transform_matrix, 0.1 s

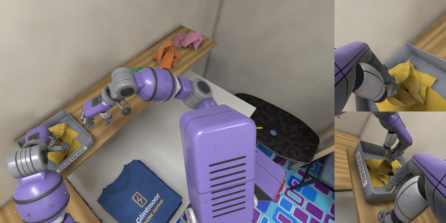R 550 27 1253, 9 11 -99, 61 78 14, 36, tips 15 21 124, 21 72 125, 4 72 125, -13 72 122. L 645 178 1216, 22 -6 -97, -94 25 -23, 0, tips 14 -45 123, 21 -49 125, 4 -47 126, -12 -47 122. Base. Camera 146 111 1826, 36 -42 -83, -76 -65 0
right matrix: -0.788 0.609 0.085 0.550 0.615 0.780 0.112 0.027 0.002 0.141 -0.990 1.253; gripper: 0.036; thumb: 0.015 0.021 0.124; index: 0.021 0.072 0.125; middle: 0.004 0.072 0.125; ring: -0.013 0.072 0.122
left matrix: -0.261 -0.939 0.225 0.645 -0.965 0.254 -0.060 0.178 -0.001 -0.232 -0.973 1.216; gripper: 0.000; thumb: 0.014 -0.045 0.123; index: 0.021 -0.049 0.125; middle: 0.004 -0.047 0.126; ring: -0.012 -0.047 0.122
base: 0.000 0.000 0.000

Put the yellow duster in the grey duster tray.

left matrix: -0.276 -0.935 0.225 0.645 -0.961 0.267 -0.067 0.185 0.002 -0.235 -0.972 1.224; thumb: 0.021 -0.084 0.098; index: 0.018 -0.024 0.111; middle: 0.006 -0.033 0.117
